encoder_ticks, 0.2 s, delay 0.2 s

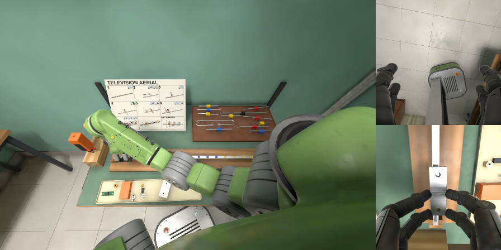R joints -38 14 45 50 124 143 4, 477 110 100, -1 -1 -100, -92 38 0, 20, tips 19 -18 146, 18 18 145, -18 18 145, -18 -18 145. L joints 100 -38 90 61 62 -150 125, 20 542 134, 0 0 -100, 96 -28 0, 126, tips 18 74 147, 18 -74 147, -18 -74 147, -18 74 147. Torso joints 777. Base. Head -25 55. Camera 98 -27 753, 52 -24 -82, -42 -91 0
1618,2205,2564,2623,3456,3672,2097,20,19,-18,146,18,18,145,-18,18,145,-18,-18,145,3188,1618,3077,2742,2750,345,3471,126,18,74,147,18,-74,147,-18,-74,147,-18,74,147,777,0,0,2048,1764,2675

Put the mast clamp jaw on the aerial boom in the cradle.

1618,2239,2520,2623,3485,3633,2133,5,19,-2,139,18,-3,136,-18,-4,136,-18,2,137,3189,1619,3077,2741,2750,344,3471,126,18,74,147,18,-74,147,-18,-74,147,-18,74,147,777,0,0,2048,1764,2674
